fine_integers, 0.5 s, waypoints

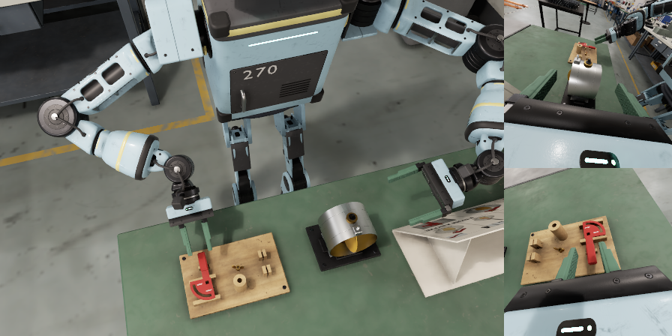R 446 -310 83, 82 1 -58, 1 -100 0, 40. L 500 191 190, -1 -96 -29, -100 1 1, 109. Base. Camera 882 -265 1097, -53 12 -84, 26 97 -2
44571,-30986,8320,-27881,-201,-14428,3989,50031,19147,19021,14173,-14279,10409,10914,0,0,0

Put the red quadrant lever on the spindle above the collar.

45258,-31075,6397,-27995,-6,-14417,3089,50026,19146,19020,14173,-14278,10410,10914,3,1,0
